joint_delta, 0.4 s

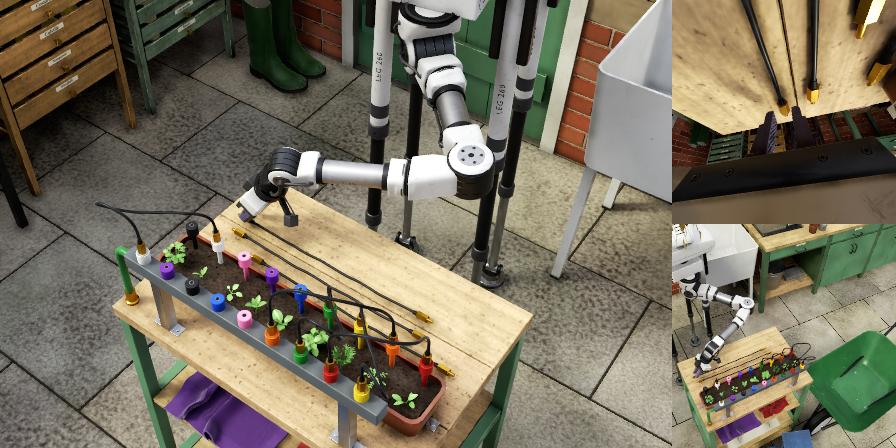R joints -40 85 95 116 83 60 -150, 636 -247 872, -9 -50 -86, 98 -20 1, 23. Torso joints 641. Base. Camera 1743 504 2199, -63 -30 -72, -43 90 -1

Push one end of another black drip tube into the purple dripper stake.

R501489518494516488505500
